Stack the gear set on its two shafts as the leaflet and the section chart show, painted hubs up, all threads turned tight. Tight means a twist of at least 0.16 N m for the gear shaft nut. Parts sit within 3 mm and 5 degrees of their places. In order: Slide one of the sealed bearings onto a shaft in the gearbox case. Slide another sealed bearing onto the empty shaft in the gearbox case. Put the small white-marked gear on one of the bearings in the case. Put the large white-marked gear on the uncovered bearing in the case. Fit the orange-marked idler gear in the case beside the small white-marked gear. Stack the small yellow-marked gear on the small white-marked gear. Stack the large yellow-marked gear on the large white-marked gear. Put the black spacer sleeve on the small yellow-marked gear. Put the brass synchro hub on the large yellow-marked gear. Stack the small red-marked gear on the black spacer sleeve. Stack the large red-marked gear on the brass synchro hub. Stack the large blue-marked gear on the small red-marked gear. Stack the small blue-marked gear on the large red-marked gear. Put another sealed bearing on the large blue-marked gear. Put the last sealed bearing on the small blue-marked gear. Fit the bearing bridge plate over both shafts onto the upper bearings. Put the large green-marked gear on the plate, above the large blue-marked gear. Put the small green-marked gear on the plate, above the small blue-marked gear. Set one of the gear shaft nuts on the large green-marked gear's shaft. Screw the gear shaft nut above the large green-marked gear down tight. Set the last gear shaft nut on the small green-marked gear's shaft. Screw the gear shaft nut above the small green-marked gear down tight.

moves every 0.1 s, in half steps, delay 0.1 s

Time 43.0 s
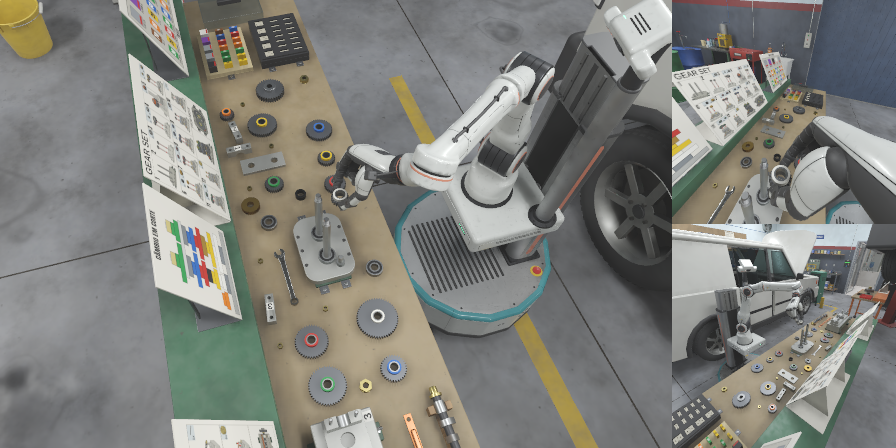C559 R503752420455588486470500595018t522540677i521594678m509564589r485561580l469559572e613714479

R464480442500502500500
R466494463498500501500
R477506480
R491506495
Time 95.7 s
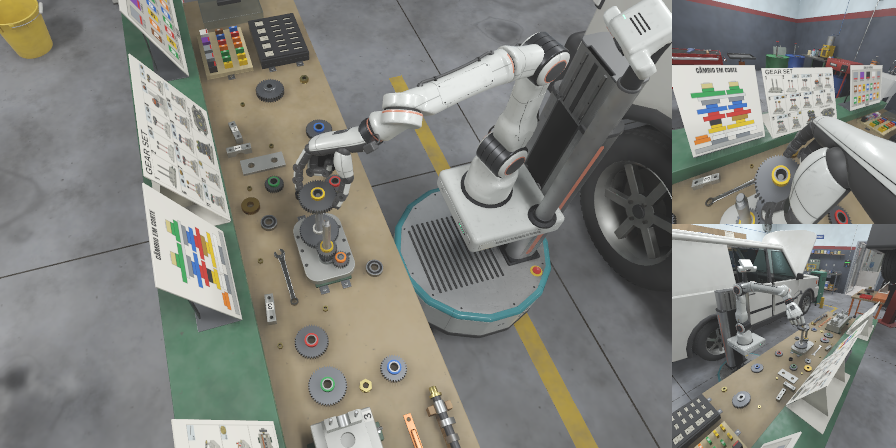C559 R489757426478588459412500547056t522514677i521618678m509564589r486561579l469559572e624712493

R502530503
R502550503
R501572502
R501584502
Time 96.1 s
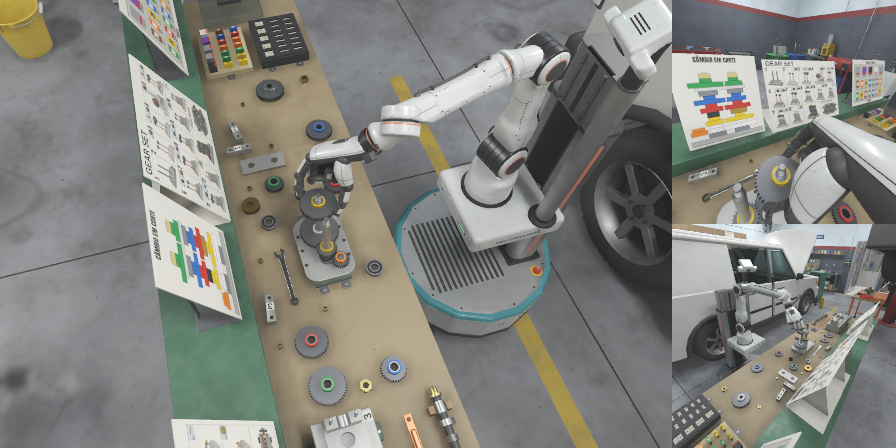C559 R489767426478588459412500547056t522514677i521618678m509564589r486561579l469559572e625712494

R502580503
R502572503
R502556503
R502542503
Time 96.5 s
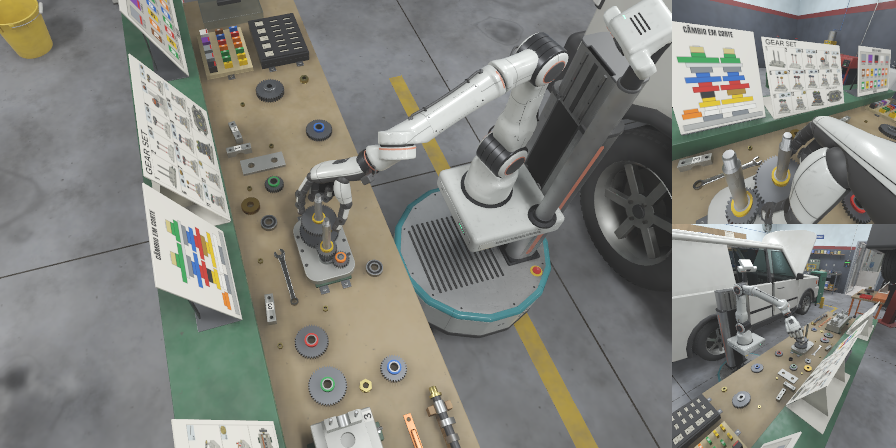C559 R489786426478588459412500547056t522514677i521618678m509564589r486561579l469559572e623712493

R501524502
R501516502t503524498i502476498
Rt501508500i501492500
R501502502t500499500i500501500
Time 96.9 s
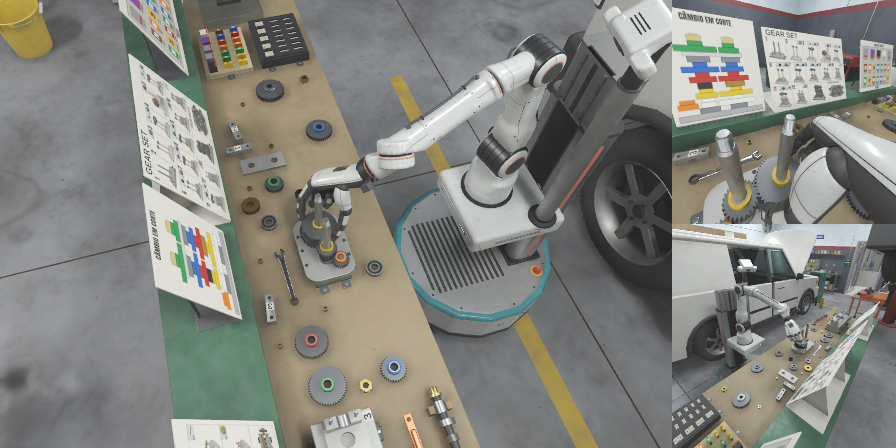C559 R489791426478588458412500547056t522514677i521618678m509564589r486561579l469559572e622712492

Rt499499500i500501500
Rt499499500i500502500
Rt499498500i500502500
Rt499495500i500505500m500499503r500499502l500499502
Rt500494500i501506500m500499508r500500505
Rt500496500i501504500m500497511r500498505l501497507
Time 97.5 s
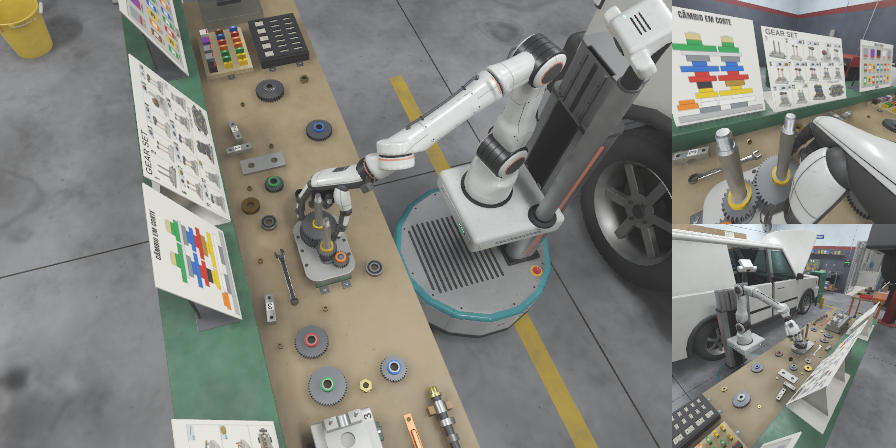C559 R489792426478588459412500547062t521510677i521623678m509564589r486561580l469559572e622712492

Rm500498510r500497509l501499504
Rm500500508l501498508
Rm500501505r499501505
Rr500500503l501499505
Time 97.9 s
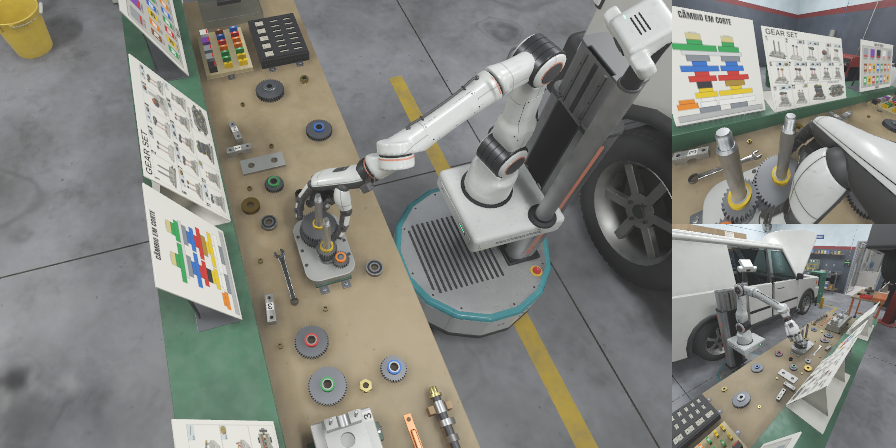C559 R489792426478588459412500547067t521506677i521626678m509561602r486558589l469557579e622712492

Rt500501500r500500503
Rm500500501r500499502
R501496502l500500501
R502482506r500499501
R508464514500502500500
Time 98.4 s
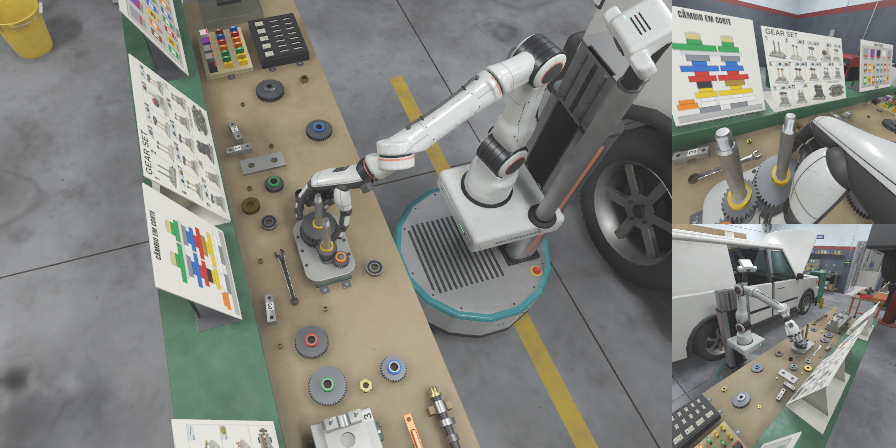C559 R489792426478588459412500547067t521506677i521626678m509562605r486558593l470555584e622712492

R516450530500510500500
R521450550500518500500
R512470570500526500500
R494500583500532500500t500501500i500497500
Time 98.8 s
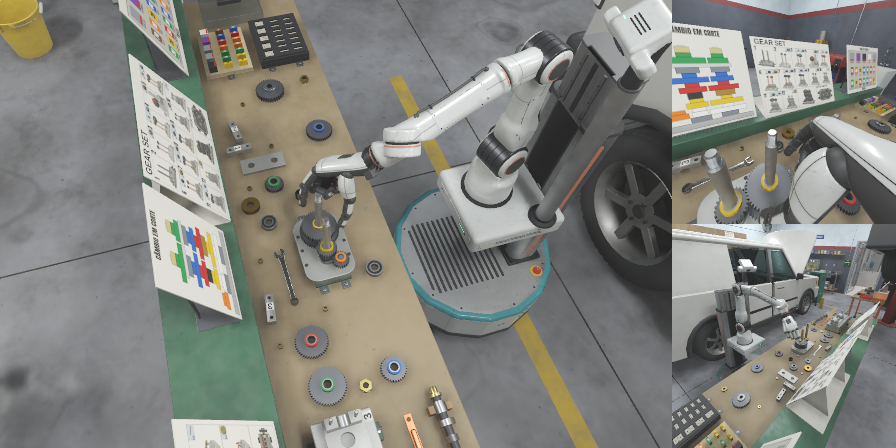C559 R492782433474588460416500554067t521506677i521626678m509562606r486557594l469555585e628712495

R477524584500534497500t500507500i500492500
R472534578502532499500t500510500i500488500
R474538564502524499500t500510500i500488500
R479538547502518499500t500510500i500488500
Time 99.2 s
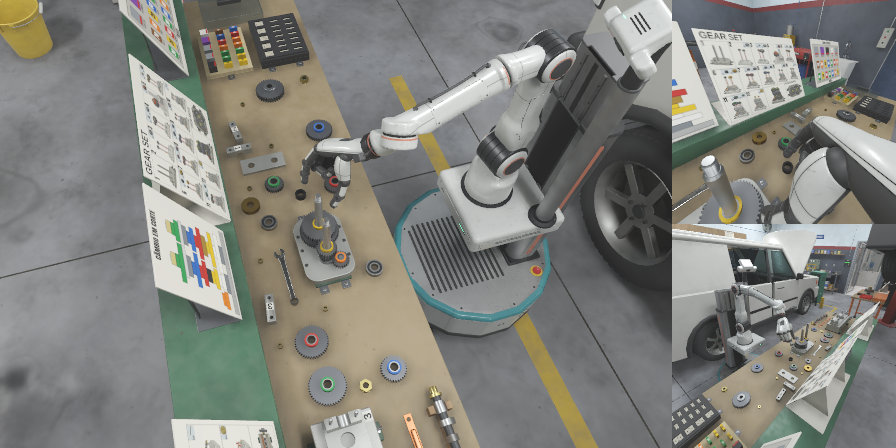C559 R489785451466588467431501572057t521512677i522619678m509562606r486557594l469555585e628712495

R485532532t500509500i500488500
R494524518501504502500t500509500i500489500
R499512508t500510500i500495500
Rt500499500
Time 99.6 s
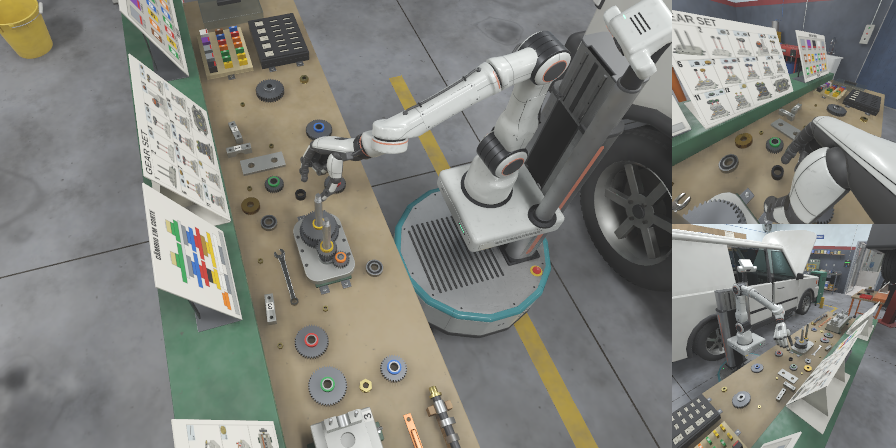C559 R485792458464588469437501577038t522524677i522604678m509562606r486557594l469555585e625712494

Rt500506499i500491499m500500498r500500498l501500499
Rt500502500i500498500m499500500r500501500l501500500
Rt500506500m500500501r500501500
Rt500506499i500497499m500500501
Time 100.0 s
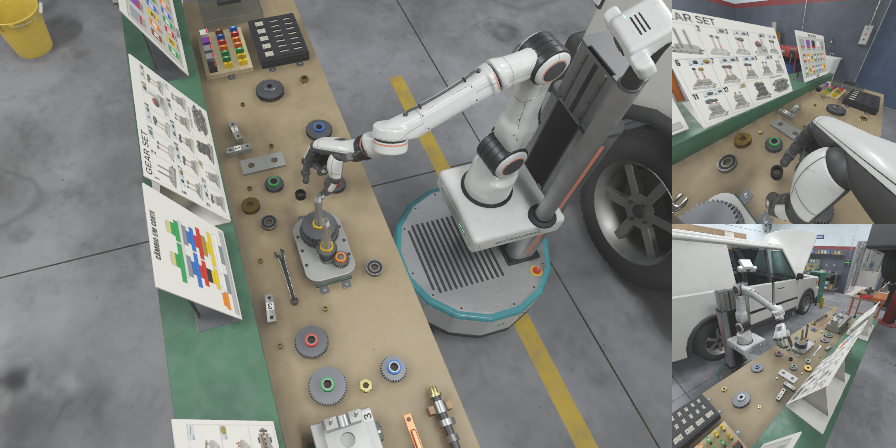C559 R485793458464588470437501578029t522530677i522597678m509562604r486557593l470555584e625712494

Rt500502500i500501500
hold
R500500503t499501501i499501501
R489508509t500505499i500495499m500500499r500500499l500500499
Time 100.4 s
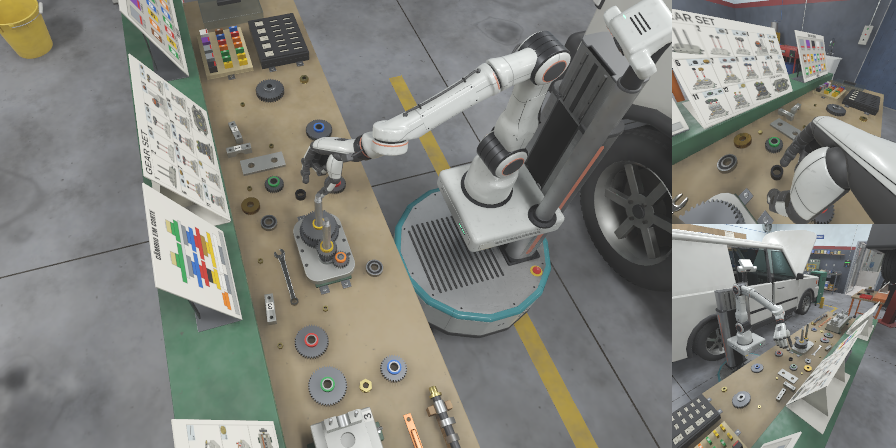C559 R485793458464588470437500578026t522533677i522599678m509562605r486558594l470555585e625712494

R474520515t500502500i499498500m500500501r500499500l500499500
R465536520m500500501l500500501
R463548521r500500501l500500501
R472550517501502502500
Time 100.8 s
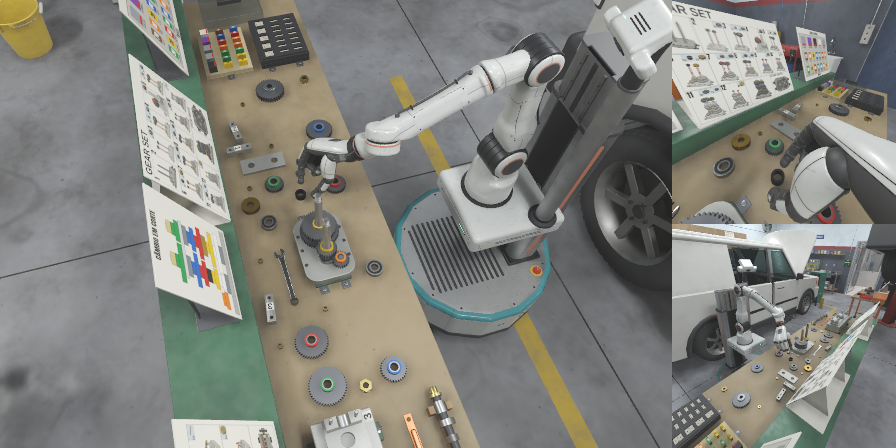C559 R480798461464588470437501578023t521535677i521598678m509561605r486557594l470555585e620712492

R483546511
R494534505
R500524503
R501510502
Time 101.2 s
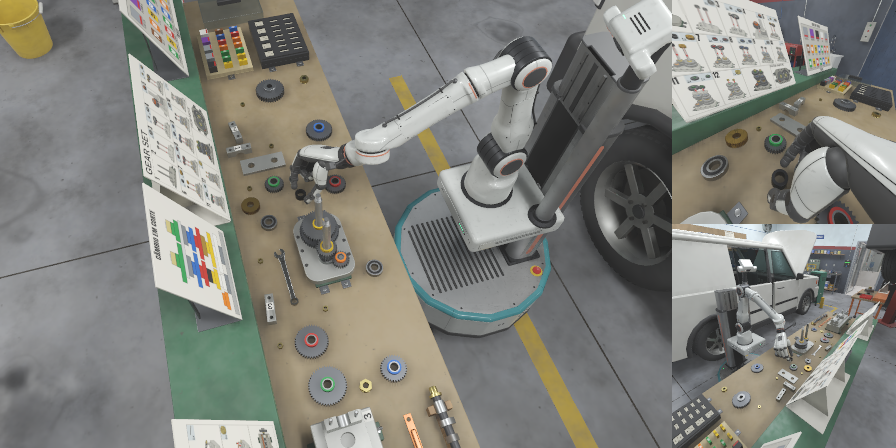C559 R475808463464588470437500578024t521535677i521598678m509561606r486557594l469555585e613713490

hold
hold
Rt499506500i500494500
Rt499512500i501488500
Rt499513500i501487500
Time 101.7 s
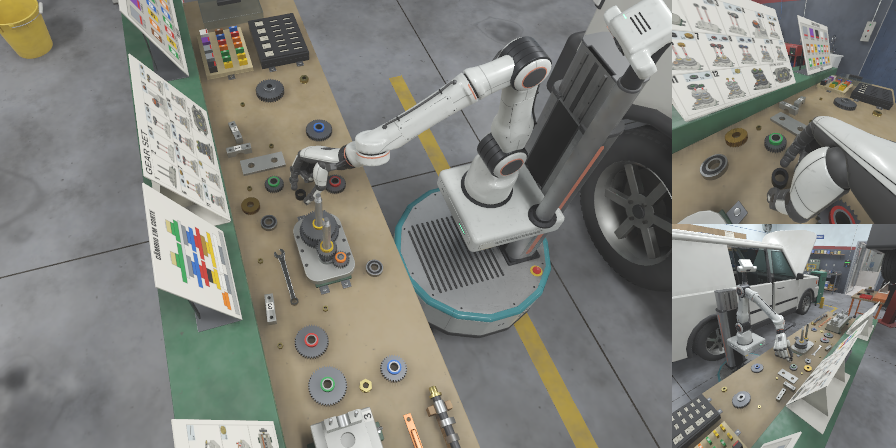C559 R475808463463588470437500578023t522535677i521598678m509561606r486557594l469555585e613713490

Rt499504499i500496499l501500499
Rt499507497i501493497m500500497r500500497l501501497
Rt500513495i502487495m500499495r500500496l501501496
Rt500515496i502486496m500499495r500500496
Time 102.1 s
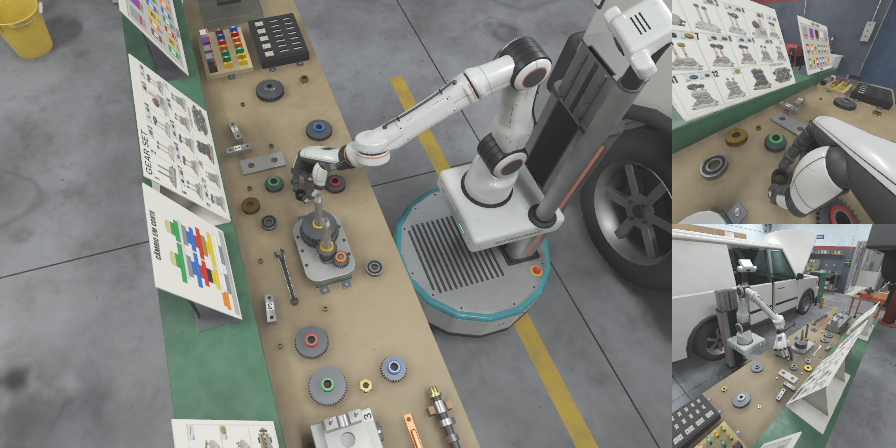C559 R475808463463588470437500578014t523541677i522590678m509562605r486557594l470556584e613713490

R500502503m500500495r500500496l501501496
R501494502m500500495r500500496
R504478502r500500496l501501497
R515458496t500512497i501489497m500500496r500501496l500500497
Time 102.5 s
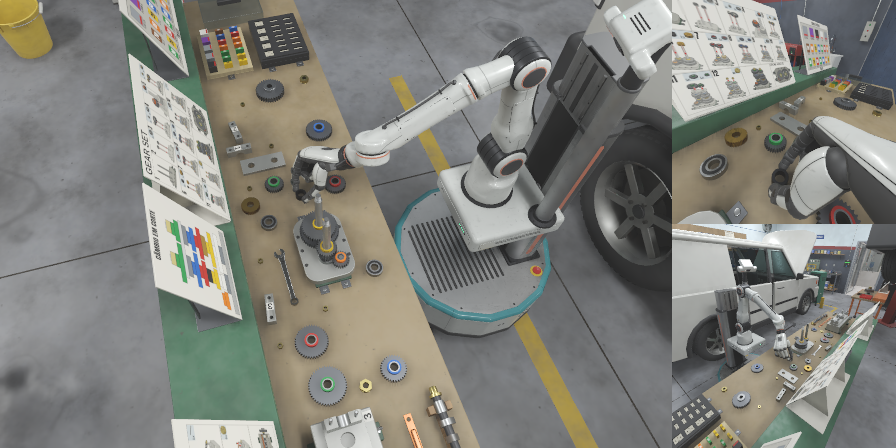C559 R476808464463588470437500578012t523542676i522589678m509561598r486557588l470557579e613713490

R532444485500502500500t501510497i501490497m500500496r500501496l500500497
R546434469500506500500t501509498i501492498m500500496r499501496l500501497
R553428451500510500500t501510498i501490498m500500496r499501496l500501497
R551424439500512500500t501512497i501489497m500501497l500501497
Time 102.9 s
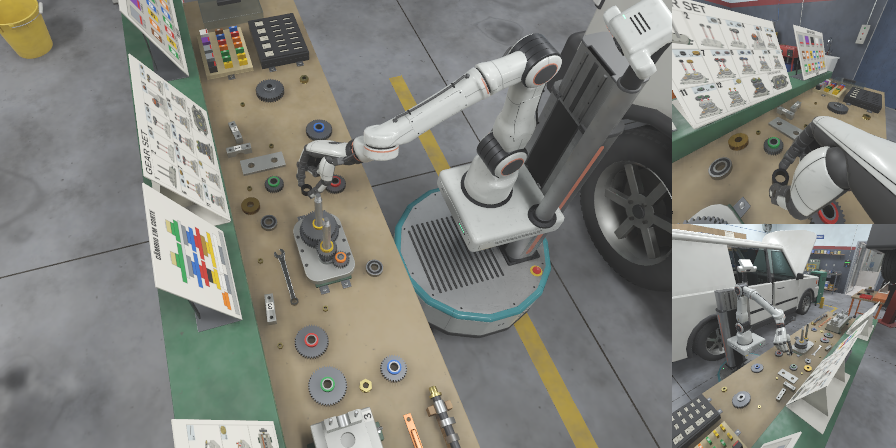C559 R481797460462588471439500580012t522542676i522590678m509561593r486558583l470558575e621712492

R548426434500514497500t502513497i502487496m500501497r500502498l500501498
R545424431500516497500t502514497i502486496m500502498
R544426430499516498500r500502499
R542428431499516498500r499502499
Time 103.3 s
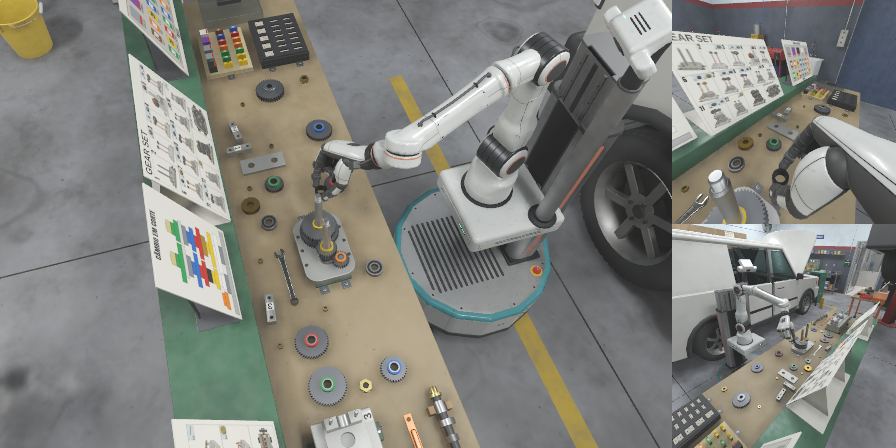C559 R492780446458588477449499586013t522542676i522590678m510563590r486560580l469559573e624712493

R541424429498516497500
R536426429499516496500
R530426425500516497500
R519430424499514498500
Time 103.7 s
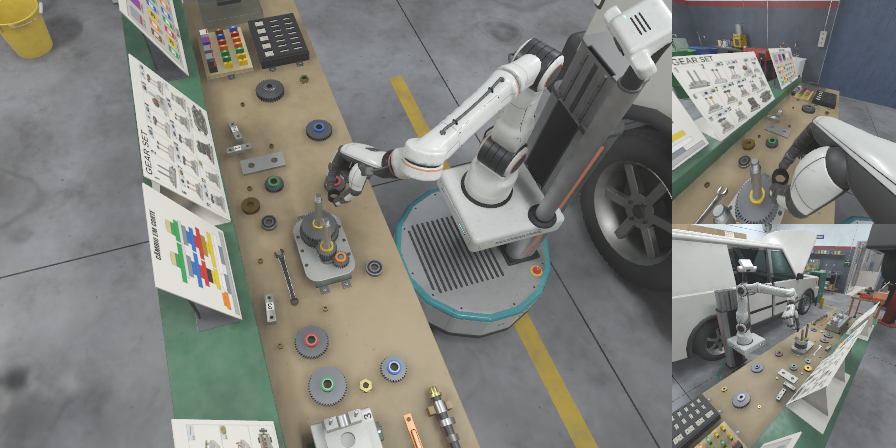C559 R500764431456588482461499592013t522542677i522590678m510564589r485561580l469559572e619712487

R503436426499512498500
R484450434499508498500
R465472446498504501500
R464492464498502501500
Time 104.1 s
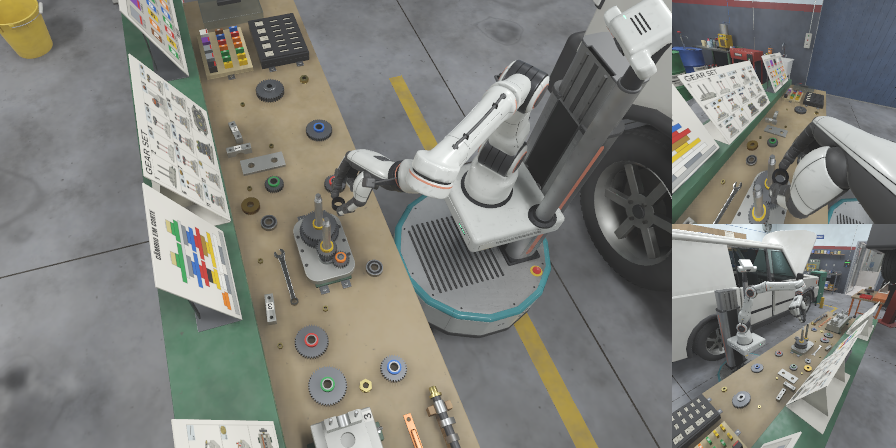C559 R501750415455588487470500595013t522542677i522590678m510564589r485561580l469559572e608716472

R475506479
R488508491
R497504500
hold
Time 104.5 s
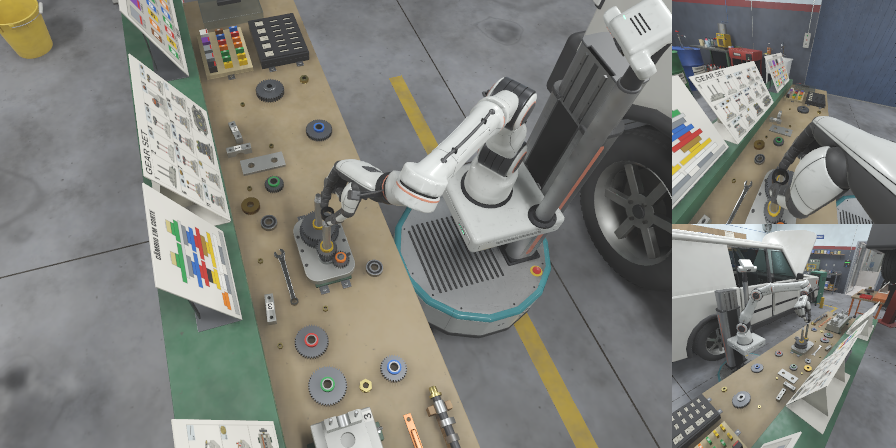C559 R496750409455588487472500596013t522542677i522590678m510564589r485561580l469559572e602720465

hold
hold
hold
R498502501
R496508501
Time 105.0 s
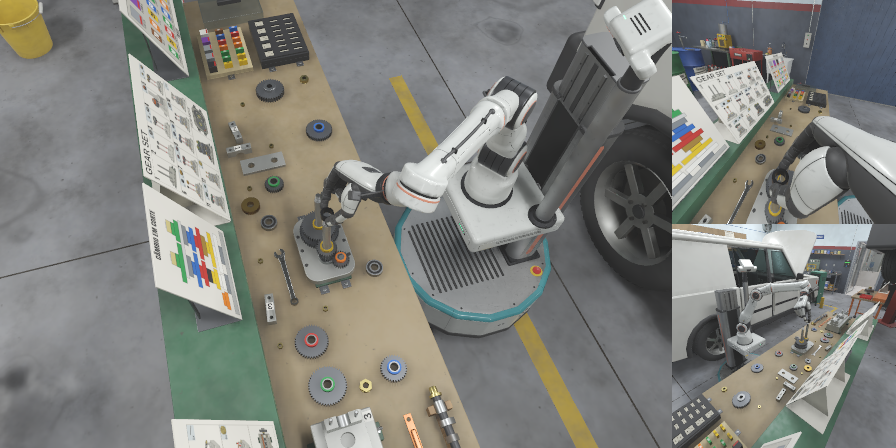C559 R496751409455588486471500596013t522542677i522590678m510564589r485561580l469559572e602720465

R498514501
R500516503
R502518503
R502522503
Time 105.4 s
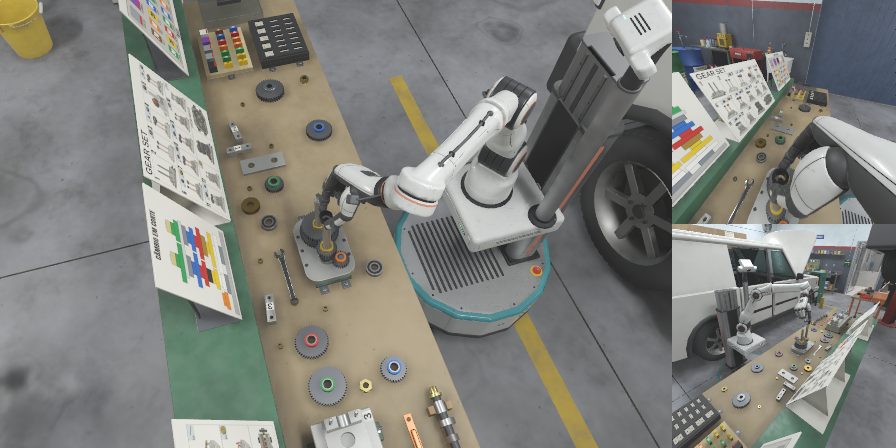C559 R495754409455588486471500596013t522542677i522590678m510564589r485561580l469559572e602720465

R502520503t502509498i501491498
R501518504t502508498i501493498
R501526504t502506498i501494498
R501542502
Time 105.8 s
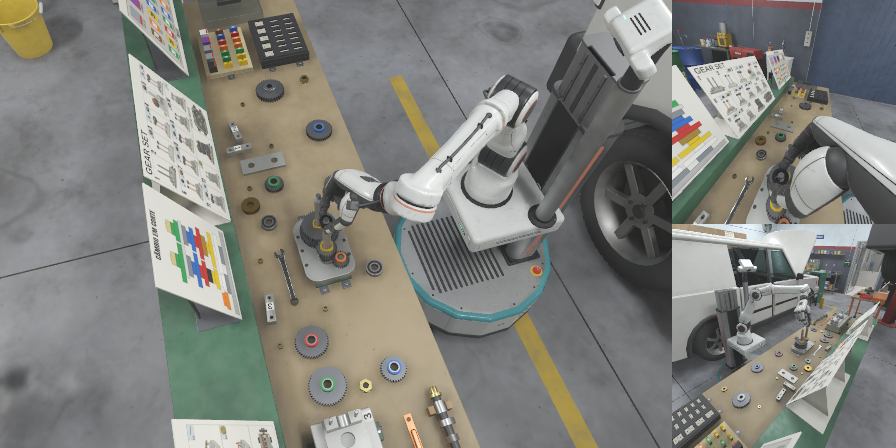C559 R495759409455588486471500596013t523542677i521590678m510564589r485561580l469559572e603719466

R501560502t501505499m500500501
R500570503t501506499
R501568504t500506499
R502560503t500508498i501492498
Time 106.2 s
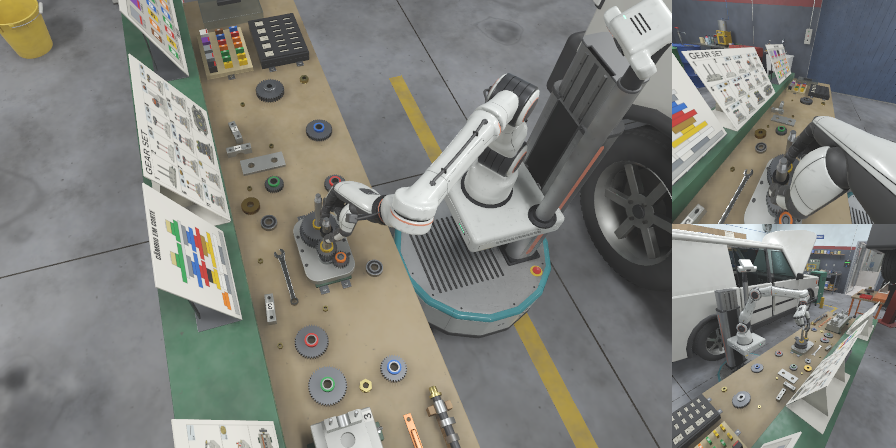C559 R495772409455588487471500596014t523542676i522590678m510563590r485561580l469559572e604719467

R502546503t500510498i501491498m500501500
R502536503t501511497i502489497
R501522502t501512497i502487497
R501512502t501509498i501490498
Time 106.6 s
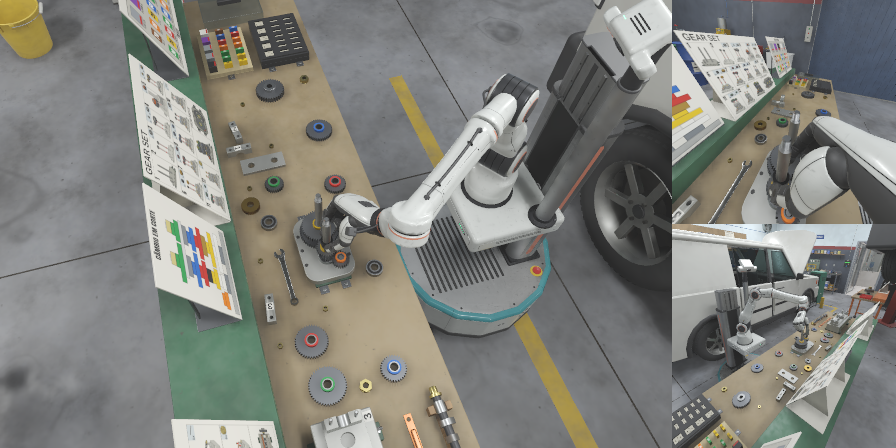C559 R495783409455588486471500596013t523543676i522590678m510564589r485561580l469559572e604719467

Rt500503499i500497499
R501498504t500499500i500501500
Rt500498500i500501500
Rt500498500i500502500
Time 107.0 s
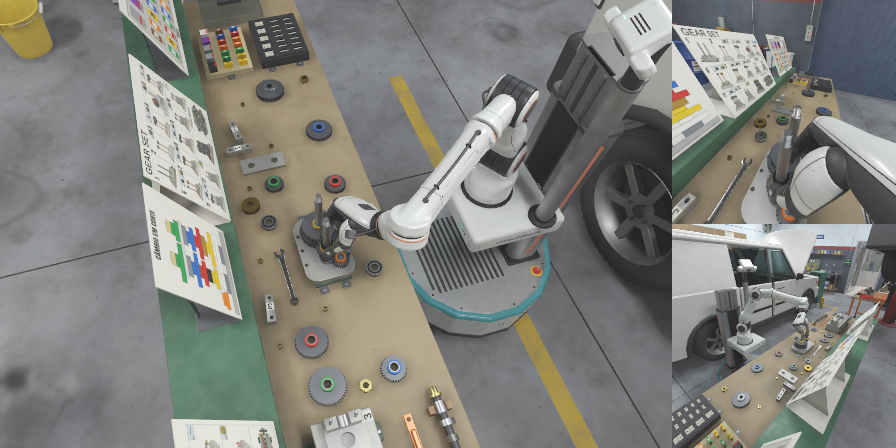C559 R495785409455588486471500596015t523542676i521591678m510564590r485561580l469559572e603719466

Rt500498500i500502500
Rt500496500i500504500
Rm500500503r500499502l500499502
Rm500496506r500500505l500499505
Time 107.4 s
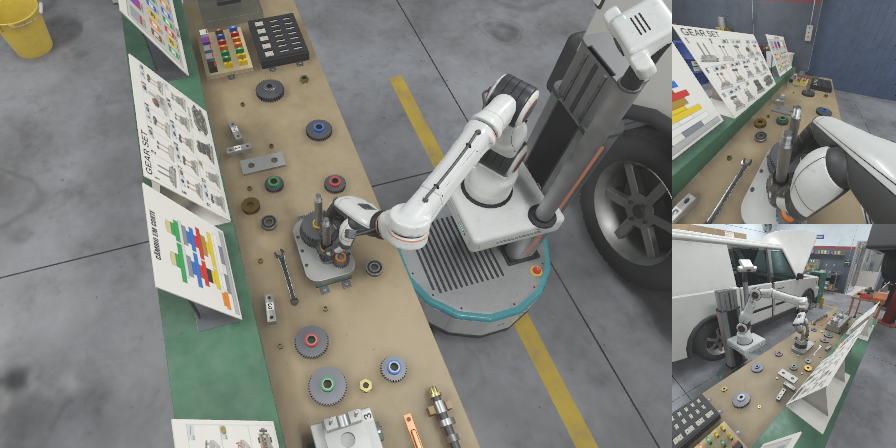C559 R495785409455588486471500596019t522539676i521594678m510564590r485561580l469559572e603719466

Rt499499500i500501500m499497511r500498505l500498504
Rt499499500m499499509r500497509l501498507
Rm499501506r500498507
Rm500500503r500501505l501500504
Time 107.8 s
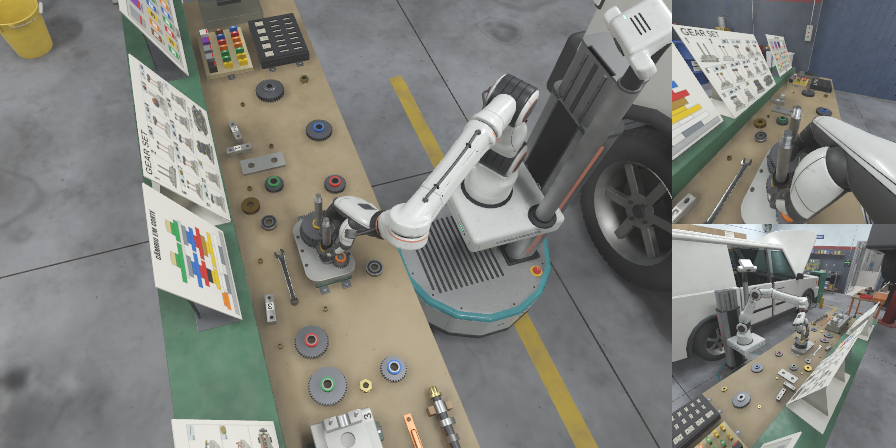C559 R495785409455588486471500596021t522537676i522597678m509561600r486559586l469557578e603719466

Rm500500503r500500503l501500502
Rm500500503l501500502
R502496503m500501503r500499502
R505482503r500499502l500499502
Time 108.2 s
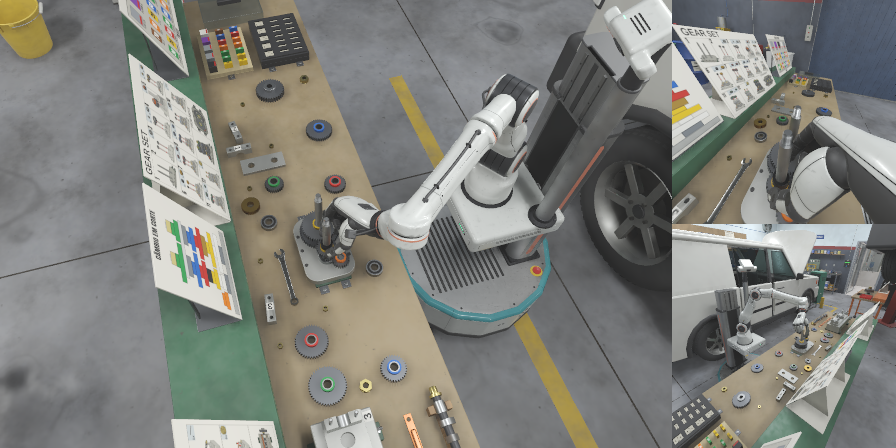C559 R495785409455588486471500596022t522536676i522597678m509561604r486558592l470556583e603719466

R512466506
R528452513500494500500
R539446527500488500500l501500500
R524462560500478500500l501500500
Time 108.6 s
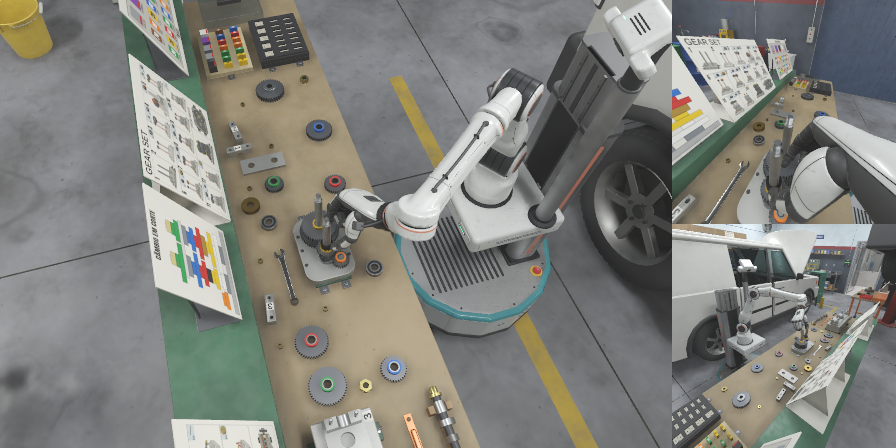C559 R499777410455588485468500595022t522536676i522597678m509562605r486557594l469555585e606717469

R495488588500470500500t500497500i500503500
R473506598499468498500t500491500i500509500
R463514592499466498500t500490500i500509500
R460516585500466500500
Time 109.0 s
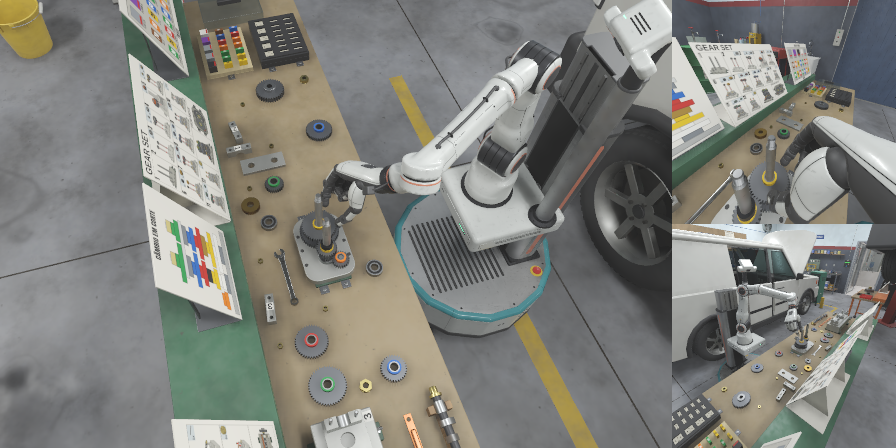C559 R497776428460588475447501585031t521531676i522603678m509562605r486557594l470555585e618712487

R459516583501466502500
R459518583501466502500
R459520583501466502500
R459518581501468502500
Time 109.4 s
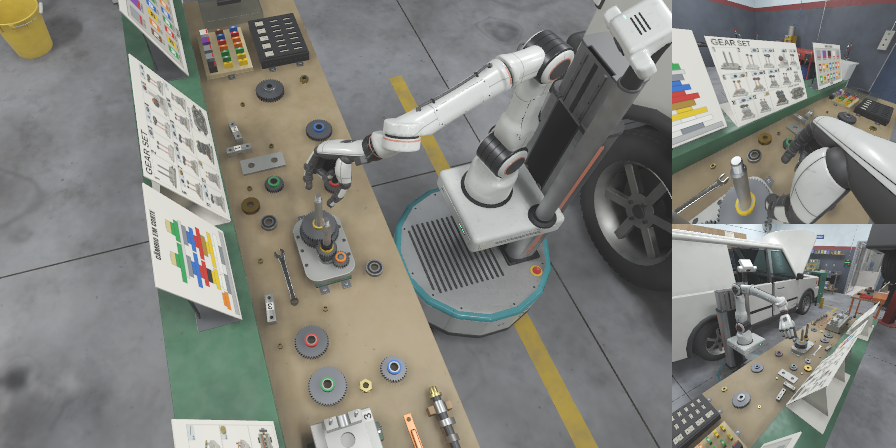C559 R489780445469588465426501567037t521526676i522607678m509562605r486557594l470555585e627712495

R458516579500472503500
R458516579500476503500
R459518578501480502500
R457518582501484502500
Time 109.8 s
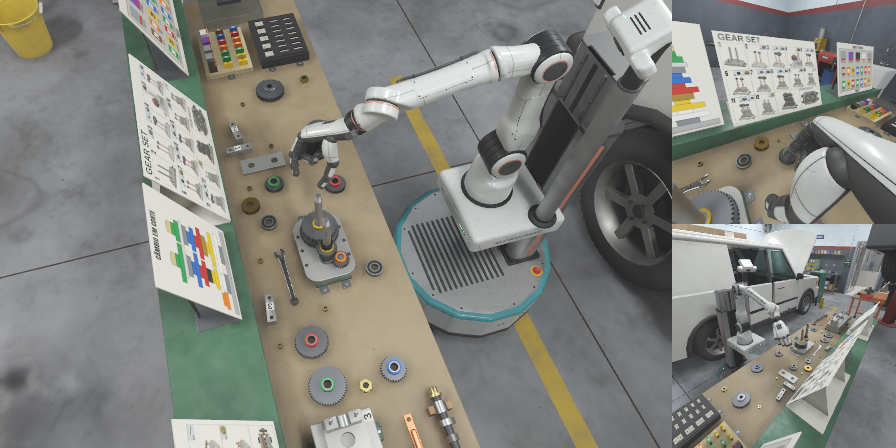C559 R481784461478588459413501549037t521526676i522607678m509562605r486557594l470555585e627712495

R456520586500492503500
R449520591500498503500
R441522590
R435522579
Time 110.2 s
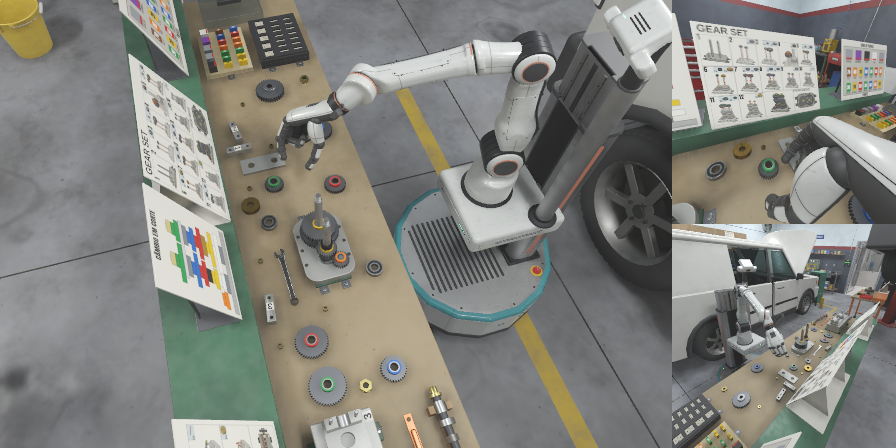C559 R471788480480588458410501543037t521526676i522607678m509562605r486557594l470555585e618712494

R428520567
R427516553
R434510532
R444506516
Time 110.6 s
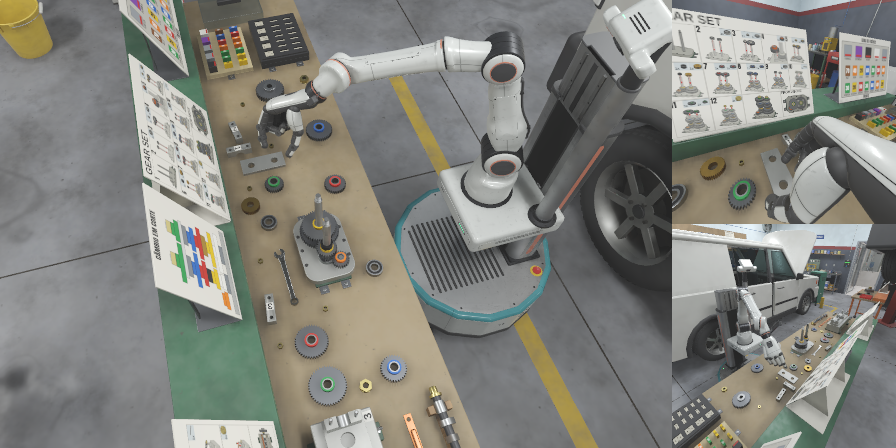C559 R456792493480588458410501543037t521526676i522607678m509562605r486557594l470555585e602715497

R461502505
R476502501
R489498499
hold
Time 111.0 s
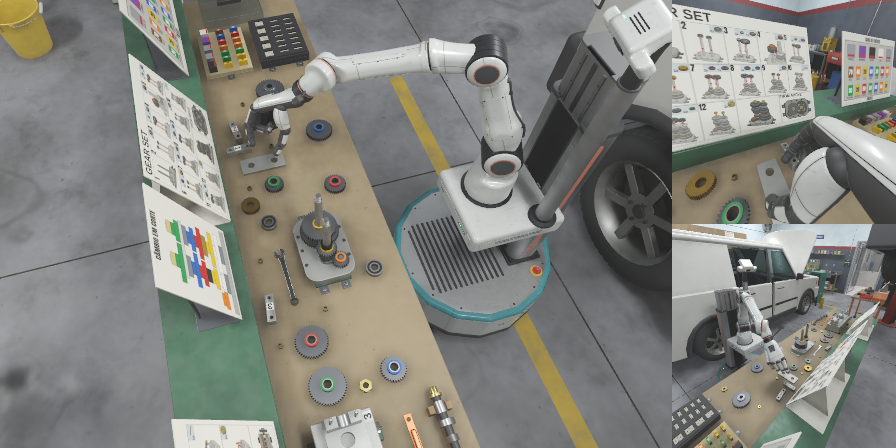C559 R448793495480588458410500544037t521526676i522607678m509562605r486557594l470555585e593718498

hold
hold
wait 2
R502500499
hold
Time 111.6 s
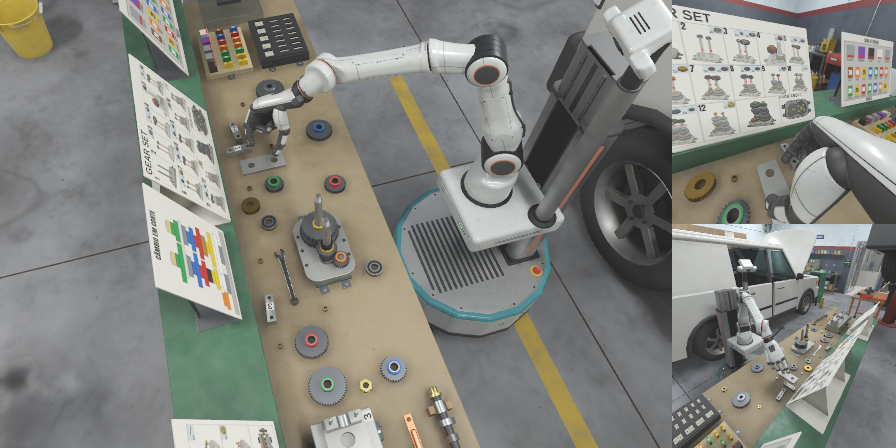C559 R447793494479588458410500544037t521526676i522607678m509562605r486557594l470555585e593718498

hold
hold
B500501500
B502509500
B506523500
